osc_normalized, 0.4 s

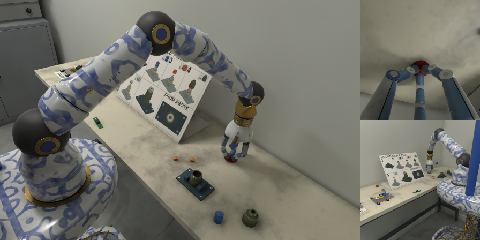R 563 -217 19, 0 1 -100, 15 99 1, 9, tips 0 -12 147, 11 7 147, -11 6 147. Base. Camera -25 -487 612, 59 54 -60, 72 -69 9

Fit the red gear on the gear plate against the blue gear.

[0.002, 0.001, 0.051, 0.000, 0.000, 0.000, 1.00, 0.000, 0.000, -0.008, -0.021, -0.012, -0.018, 0.012, -0.004, -0.014, 0.000, 0.000, 0.000]
